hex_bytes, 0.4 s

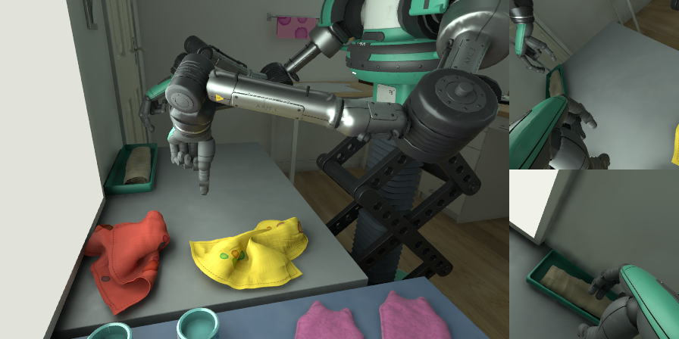R -244 226 822, 0 100 1, -98 0 -21, 44, tips 15 18 124, 24 76 125, 6 77 125, -10 40 66, -22 39 60. L -93 253 536, 1 100 0, 24 0 -97, 25, tips 15 -19 124, 15 -74 125, 6 -43 74, -10 -40 66, -21 -39 59. Base. Camera 1089, 1 39 92, 100 -2 0

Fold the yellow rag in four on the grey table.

8547C17FA7FE7FF77489E8008008008008008008008008008008008008008008008268457EC80180178EB597FE81F7FF8027E2800800800800800800800800800800800800800
